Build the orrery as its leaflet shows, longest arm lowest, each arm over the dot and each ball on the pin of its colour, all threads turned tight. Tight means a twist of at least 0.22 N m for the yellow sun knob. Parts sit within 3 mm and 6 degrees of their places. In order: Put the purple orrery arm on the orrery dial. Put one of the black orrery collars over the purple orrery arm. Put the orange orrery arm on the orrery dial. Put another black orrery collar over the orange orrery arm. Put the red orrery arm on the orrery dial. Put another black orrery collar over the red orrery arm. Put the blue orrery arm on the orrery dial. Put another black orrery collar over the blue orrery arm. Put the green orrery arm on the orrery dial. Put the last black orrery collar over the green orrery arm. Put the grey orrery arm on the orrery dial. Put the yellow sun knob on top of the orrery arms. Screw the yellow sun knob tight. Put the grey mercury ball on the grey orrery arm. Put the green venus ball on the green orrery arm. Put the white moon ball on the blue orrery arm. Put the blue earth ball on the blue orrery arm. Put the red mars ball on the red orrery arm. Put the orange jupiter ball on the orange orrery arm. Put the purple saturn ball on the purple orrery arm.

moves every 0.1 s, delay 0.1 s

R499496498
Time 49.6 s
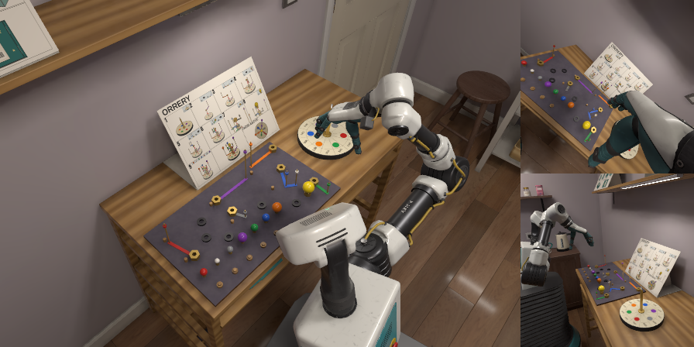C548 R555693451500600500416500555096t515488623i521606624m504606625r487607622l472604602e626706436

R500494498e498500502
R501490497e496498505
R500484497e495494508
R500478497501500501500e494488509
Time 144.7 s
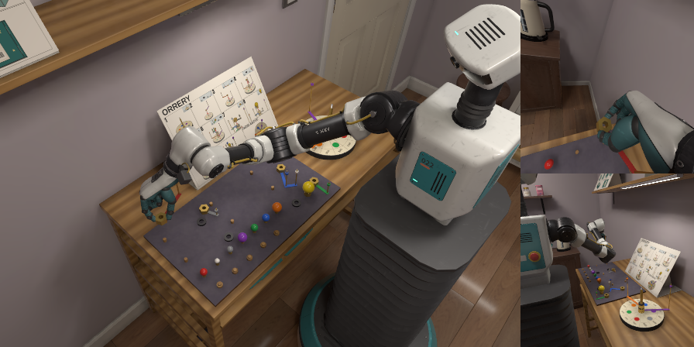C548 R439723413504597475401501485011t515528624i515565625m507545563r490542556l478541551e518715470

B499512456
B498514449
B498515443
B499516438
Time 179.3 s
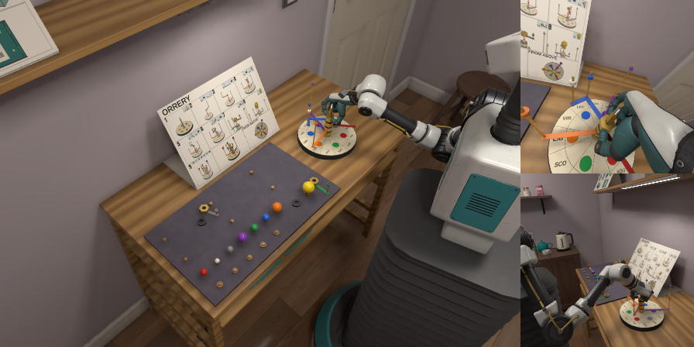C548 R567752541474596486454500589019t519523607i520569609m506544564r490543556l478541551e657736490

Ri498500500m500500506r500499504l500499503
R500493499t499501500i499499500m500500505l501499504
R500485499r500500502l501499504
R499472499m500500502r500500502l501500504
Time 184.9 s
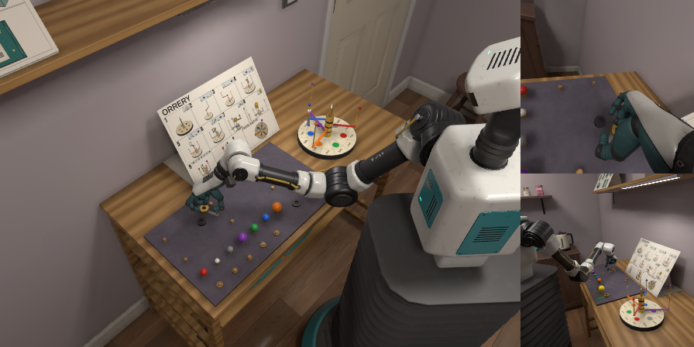C548 R462763444501597474400501498022t517521607i517572608m506544574r490541566l479539560e563734446

hold
R501498500
hold
R498502498
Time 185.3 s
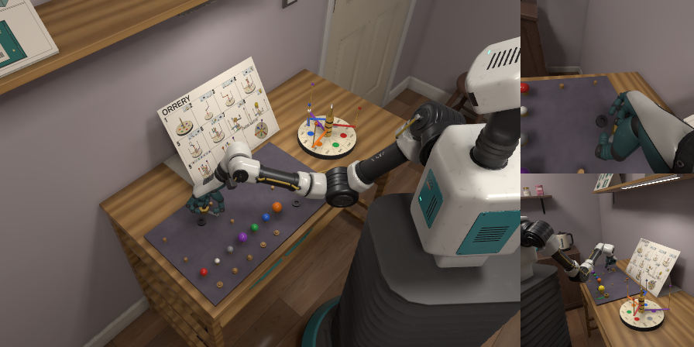C548 R462764444501597474400500497022t517521607i517572608m506544574r490541566l479539560e563735446

R492508496
R489514494
R488517495
R492517496501500500500
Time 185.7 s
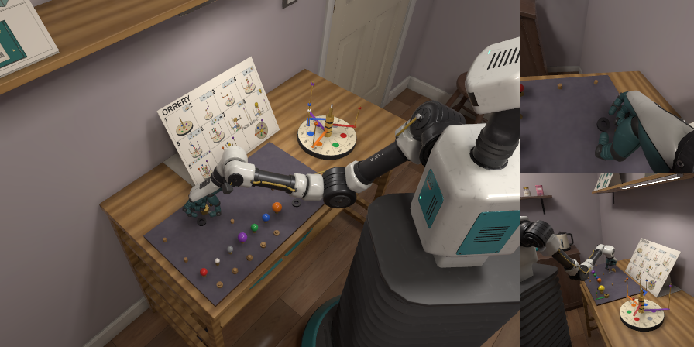C548 R458769442501597474400500497022t517521607i517572608m506544574r490541566l479539560e561733444

R496514497
R500510498
hold
hold
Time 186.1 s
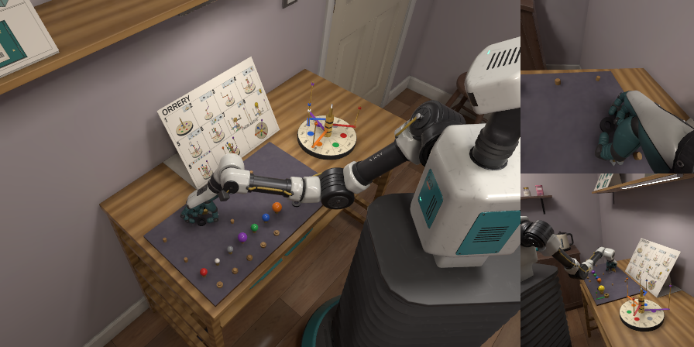C548 R457775442501597475400500497022t517521607i517572608m506544574r490541566l479539560e559732442

hold
Rt500505500i500495500
hold
Ri500495500
Rt500503500i500495500
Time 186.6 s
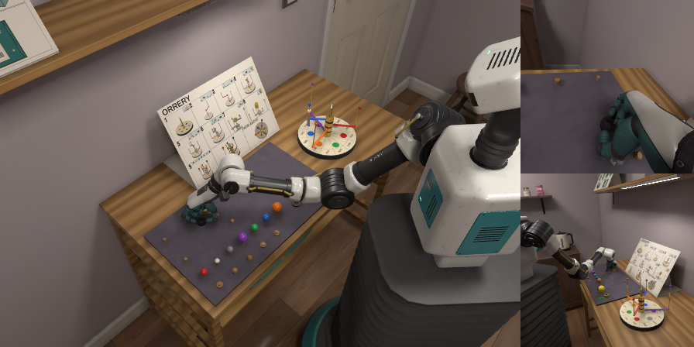C548 R457775442501597475400500497016t517525607i517568608m506544574r490541566l479539560e559732442

Ri500495500
Rt500498499i500499499
Rt500500499i501497498m500500499r500500499l500500499
Rt500503498i501496497m500500497r500500497l500500497
Rt501505498i501495498
Rt500504499i500496499m500500497r500500497l501500497
